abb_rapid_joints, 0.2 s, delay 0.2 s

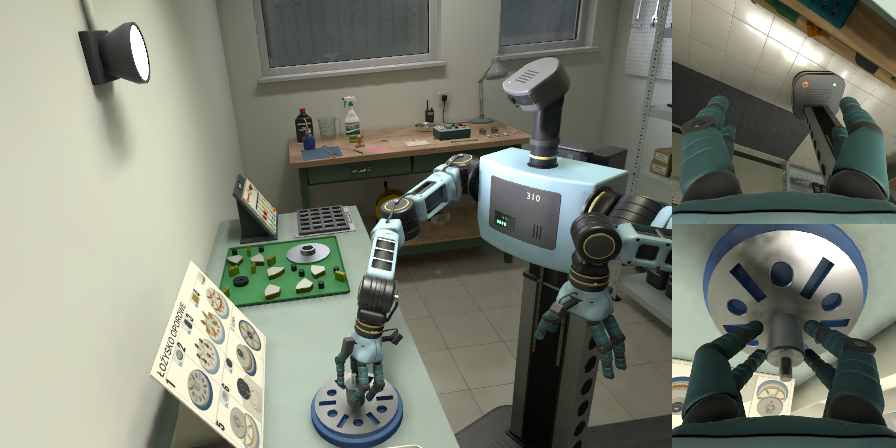R joints 80 -3 -87 43 -113 74 143, 632 8 64, 29 -2 -96, 6 100 0, 41, tips 19 -29 131, 19 29 131, -19 29 131, -19 -29 131. L joints 140 86 -125 135 -77 98 -41, 331 301 207, 0 0 -100, 0 -100 0, 112, tips 19 66 131, 19 -66 131, -19 -66 131, -19 66 131. Torso joints 727. Base. Camera 1033 679 783, -46 -79 -40, -84 53 -8
T_ROB_R: MoveAbsJ [79.6,-3.5,-87.1,43.3,-113.3,74.0,142.7], vmax, fine, tool0;
T_ROB_R: g_MoveTo 41.4;
T_ROB_R: Set_thumb [18.6,-28.9,131.1];
T_ROB_R: Set_index [18.6,28.7,131.1];
T_ROB_R: Set_middle [-18.6,28.7,130.9];
T_ROB_R: Set_ring [-18.6,-28.9,131.3];
T_ROB_L: MoveAbsJ [140.1,85.9,-124.7,135.0,-76.9,98.5,-41.0], vmax, fine, tool0;
T_ROB_L: g_MoveTo 111.7;
T_ROB_L: Set_thumb [18.6,66.1,131.0];
T_ROB_L: Set_index [18.6,-66.1,131.0];
T_ROB_L: Set_middle [-18.6,-66.1,131.0];
T_ROB_L: Set_ring [-18.6,66.1,131.0];
Set_torso [727.1];
Set_base [0.0,0.0,0.0];

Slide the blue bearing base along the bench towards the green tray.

T_ROB_R: MoveAbsJ [79.5,-3.5,-87.2,43.3,-113.4,73.9,142.7], vmax, fine, tool0;
T_ROB_R: g_MoveTo 31.6;
T_ROB_R: Set_thumb [18.6,-23.9,131.1];
T_ROB_R: Set_index [18.6,23.7,131.1];
T_ROB_R: Set_middle [-18.6,23.7,130.9];
T_ROB_R: Set_ring [-18.6,-23.8,131.3];
